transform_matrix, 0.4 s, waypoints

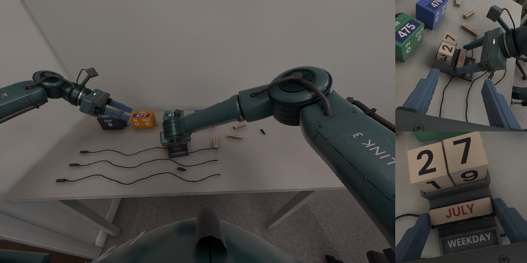R 524 126 52, 56 14 -82, 25 -97 0, 82. L 507 292 207, 21 -79 -58, -94 -33 12, 57. Base. Camera 113 5 478, 75 5 -66, 7 -100 0
right matrix: 0.792 0.250 0.558 0.524 0.205 -0.968 0.143 0.126 0.576 0.001 -0.818 0.052; gripper: 0.082
left matrix: 0.287 -0.935 0.207 0.507 -0.514 -0.332 -0.790 0.292 0.808 0.120 -0.577 0.207; gripper: 0.057
base: 0.000 0.000 0.000

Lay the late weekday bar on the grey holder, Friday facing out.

right matrix: 0.792 0.251 0.556 0.525 0.205 -0.968 0.144 0.126 0.574 0.000 -0.819 0.051; gripper: 0.096
left matrix: 0.287 -0.935 0.207 0.507 -0.514 -0.332 -0.791 0.292 0.808 0.120 -0.576 0.207
